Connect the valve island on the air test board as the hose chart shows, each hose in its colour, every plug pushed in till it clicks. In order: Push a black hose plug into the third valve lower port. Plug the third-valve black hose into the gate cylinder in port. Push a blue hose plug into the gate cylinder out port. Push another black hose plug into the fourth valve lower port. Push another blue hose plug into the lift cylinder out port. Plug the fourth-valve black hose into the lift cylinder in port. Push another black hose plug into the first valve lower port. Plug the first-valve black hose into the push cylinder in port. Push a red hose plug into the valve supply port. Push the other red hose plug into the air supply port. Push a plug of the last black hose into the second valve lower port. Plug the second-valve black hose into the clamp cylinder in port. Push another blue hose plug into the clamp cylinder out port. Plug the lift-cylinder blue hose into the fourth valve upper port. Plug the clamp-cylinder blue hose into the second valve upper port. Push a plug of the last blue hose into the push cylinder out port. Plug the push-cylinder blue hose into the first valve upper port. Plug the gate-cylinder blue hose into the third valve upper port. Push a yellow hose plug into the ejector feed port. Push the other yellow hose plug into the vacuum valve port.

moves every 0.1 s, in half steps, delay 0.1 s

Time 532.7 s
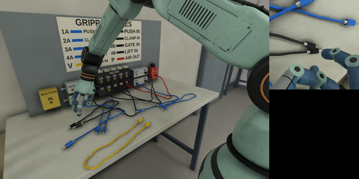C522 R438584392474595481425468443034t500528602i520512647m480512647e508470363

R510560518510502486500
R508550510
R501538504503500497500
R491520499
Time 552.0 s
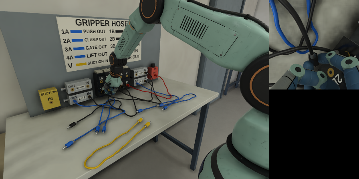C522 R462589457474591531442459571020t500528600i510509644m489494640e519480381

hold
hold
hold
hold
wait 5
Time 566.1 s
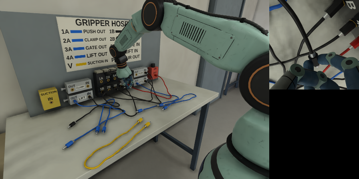C522 R488582466516596522556473578019t500528600i509510643m491494639e521485385

R509500508
R509500508
R509500508
R509500508
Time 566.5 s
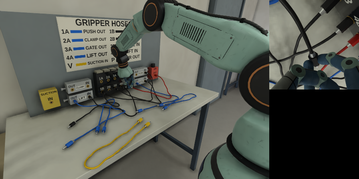C522 R490582467516596522556473579019t500528600i509510643m491494639e522486386

R509500508
R507500508
R507500508
R509500508
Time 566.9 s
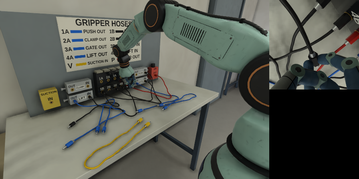C522 R492582469516596522556473579019t500528600i509510643m491494639e522486387

R509500508
R509500508
R509500508
R509498508
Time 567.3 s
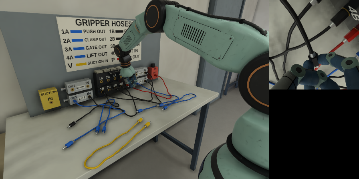C522 R494582471516596522556473579019t500528600i509510643m491494639e523487388

R509500508
R508500506
R506500506
R507500508
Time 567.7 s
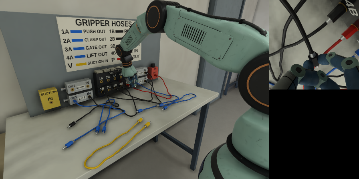C522 R495582472516596522556473579019t500528600i509510643m491494639e524487389

R509500508
R509500508
R509500508
R509500508
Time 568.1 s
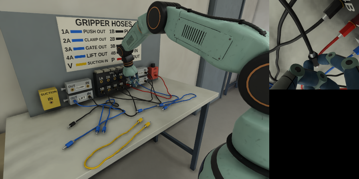C522 R497582474516596522556473578019t500528600i509510643m491494639e525488390

R509500508
R508500506
R506500504
R501500502
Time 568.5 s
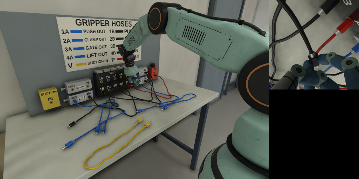C522 R499582475516596522556473579019t500528600i509510643m491494639e526488390

hold
hold
hold
hold
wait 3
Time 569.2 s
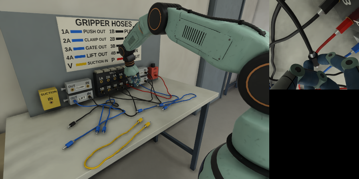C522 R499582476516596522556473578019t500528600i509510643m491494639e526488390

hold
hold
R478504484496478508500
R455506466492454515500
R447506460494442519500
